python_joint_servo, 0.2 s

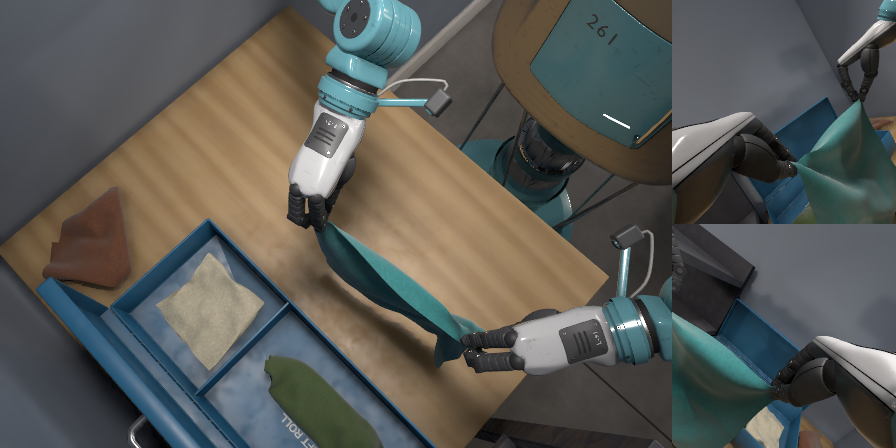R joints 74 45 -66 117 36 -69 64, 550 -131 1142, 31 18 -93, 93 13 34, 0, tips 14 39 125, 21 50 125, 5 47 125. L joints 79 53 -80 120 29 -40 72, 531 93 1141, 36 -42 -83, -81 30 -50, 0, tips 13 -39 125, 20 -50 125, 4 -49 126. Torso joints 388. Base. Camera 682 18 1773, -22 -20 -96, -69 72 1
right.servo_j([1.296, 0.787, -1.156, 2.044, 0.627, -1.201, 1.120])
right.gripper.move(0.000)
right.move_thumb(0.014, 0.039, 0.125)
right.move_index(0.021, 0.050, 0.125)
right.move_middle(0.005, 0.047, 0.125)
left.servo_j([1.377, 0.917, -1.397, 2.094, 0.510, -0.700, 1.252])
left.gripper.move(0.000)
left.move_thumb(0.013, -0.039, 0.125)
left.move_index(0.020, -0.050, 0.125)
left.move_middle(0.004, -0.049, 0.126)
torso.move(0.388)
base.move(0.000, 0.000, 0.000)

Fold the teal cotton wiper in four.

right.servo_j([1.292, 0.788, -1.157, 2.043, 0.624, -1.197, 1.120])
right.move_thumb(0.016, 0.056, 0.119)
right.move_index(0.020, 0.039, 0.121)
right.move_middle(0.005, 0.043, 0.123)
left.servo_j([1.376, 0.915, -1.398, 2.094, 0.508, -0.708, 1.255])
left.move_thumb(0.017, -0.060, 0.118)
left.move_index(0.019, -0.038, 0.121)
left.move_middle(0.005, -0.042, 0.122)
